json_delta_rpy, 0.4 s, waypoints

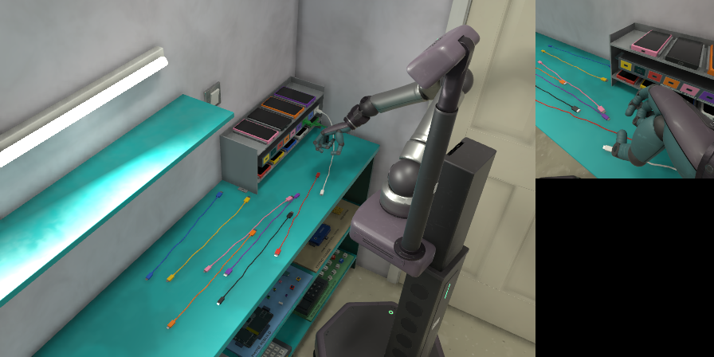R 437 -103 962, -20 50 -84, 91 41 3, 14, tips 18 27 107, 17 67 108, 6 43 74, -10 41 66, -21 39 60. Base. Camera -466 1209 2165, 52 -57 -64, -73 -68 1

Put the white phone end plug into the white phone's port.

{"arm": {"position": {"x": -12.0, "y": 2.5, "z": -126.3}, "rotation": {"roll": -0.5, "pitch": 1.7, "yaw": 2.7}, "thumb": {"thumb_x": 0.0, "thumb_y": -0.2, "thumb_z": 0.0}, "index": {"index_x": -0.1, "index_y": 0.1, "index_z": 0.0}, "middle": {"middle_x": 0.0, "middle_y": 0.0, "middle_z": 0.1}, "ring": {"ring_x": 0.0, "ring_y": 0.0, "ring_z": -0.3}, "little": {"little_x": 0.2, "little_y": 0.0, "little_z": 0.1}}, "base": {"forward": -0.1, "left": 0.0, "turn_left": 0.0}}
